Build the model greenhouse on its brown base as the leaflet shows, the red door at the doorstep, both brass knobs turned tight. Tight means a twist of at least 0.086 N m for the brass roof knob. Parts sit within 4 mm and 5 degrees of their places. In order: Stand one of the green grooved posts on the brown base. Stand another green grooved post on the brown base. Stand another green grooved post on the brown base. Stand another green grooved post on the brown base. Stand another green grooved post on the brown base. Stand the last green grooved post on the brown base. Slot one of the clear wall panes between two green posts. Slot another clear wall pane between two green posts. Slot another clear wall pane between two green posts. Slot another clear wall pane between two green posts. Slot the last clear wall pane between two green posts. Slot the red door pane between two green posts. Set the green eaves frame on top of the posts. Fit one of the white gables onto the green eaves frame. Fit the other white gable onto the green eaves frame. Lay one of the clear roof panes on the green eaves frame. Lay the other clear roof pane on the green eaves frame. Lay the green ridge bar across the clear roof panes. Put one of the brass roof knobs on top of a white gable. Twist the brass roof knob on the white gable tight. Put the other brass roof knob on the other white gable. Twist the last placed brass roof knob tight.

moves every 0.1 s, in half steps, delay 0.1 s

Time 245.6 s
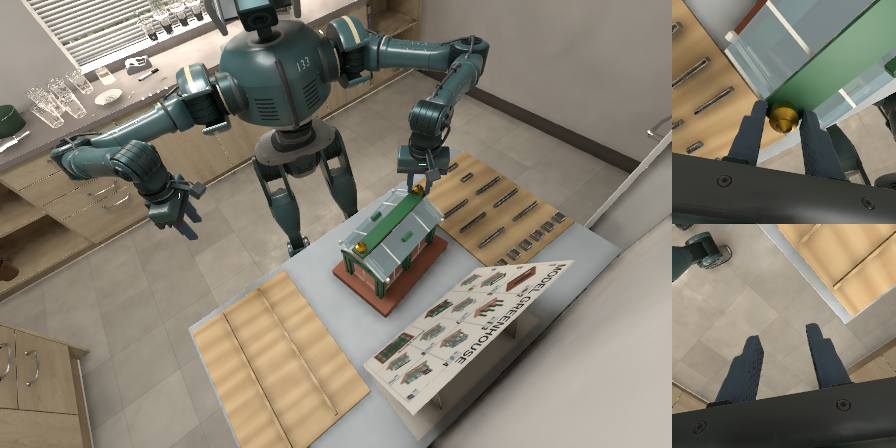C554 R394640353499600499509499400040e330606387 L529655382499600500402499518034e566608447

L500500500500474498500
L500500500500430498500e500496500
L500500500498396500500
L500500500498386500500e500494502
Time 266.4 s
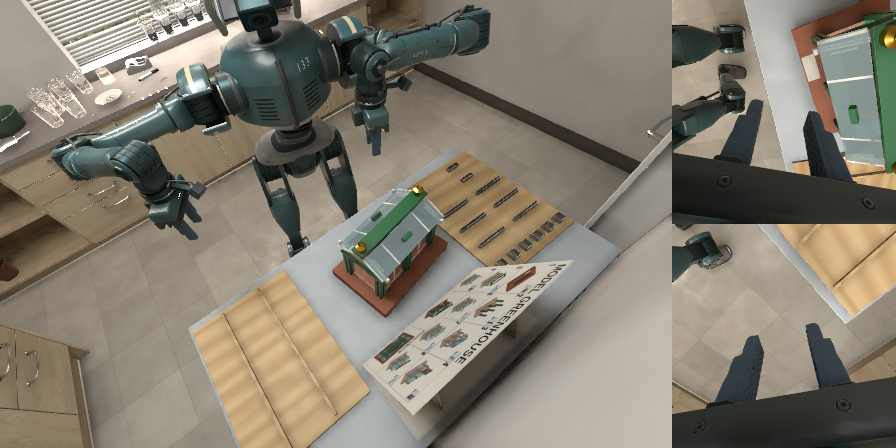C554 R394640353499600499509499400040e330606387 L503635404501600500524500403038e564592447

L498498502500496500500
hold
hold
hold
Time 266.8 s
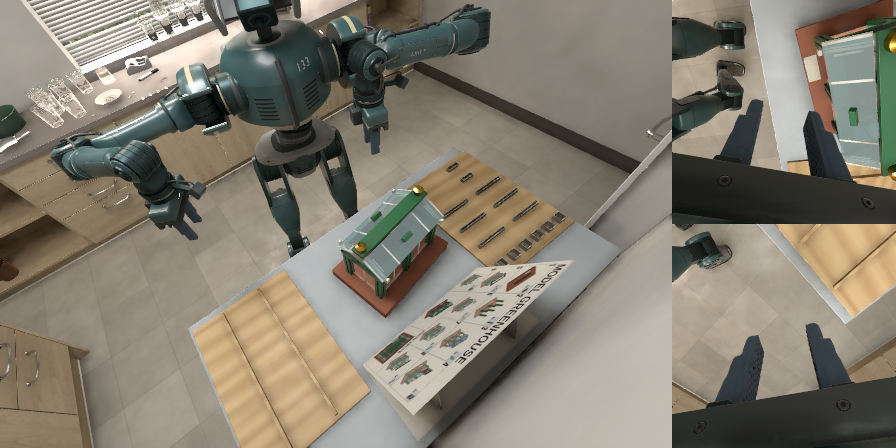C554 R394640353499600499509499400040e330606387 L502635405501600500527500404038e563592447

hold
hold
hold
hold
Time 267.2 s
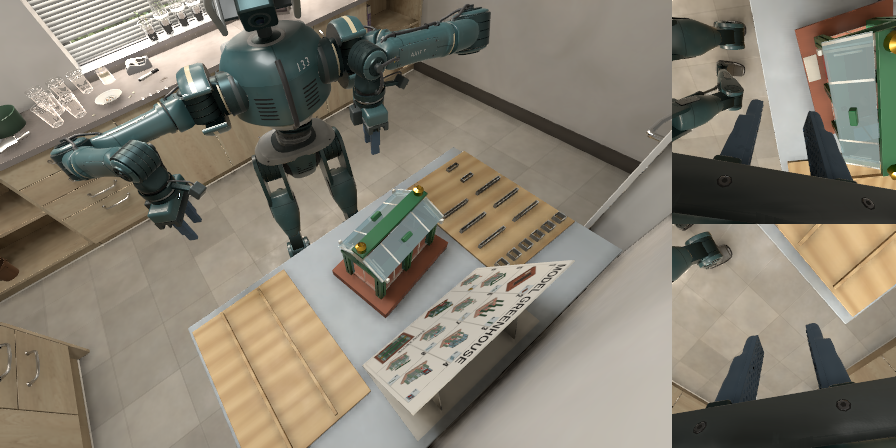C554 R394640353499600499509499400040e330606387 L502635405501600500527500404038e563592447

hold
hold
hold
hold
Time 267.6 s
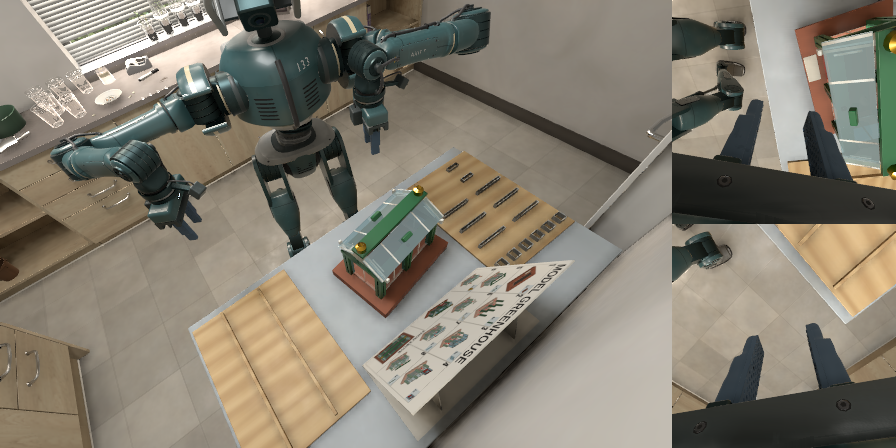C554 R394640353499600499509499400040e330606387 L502635405501600500527500404038e563592447

done
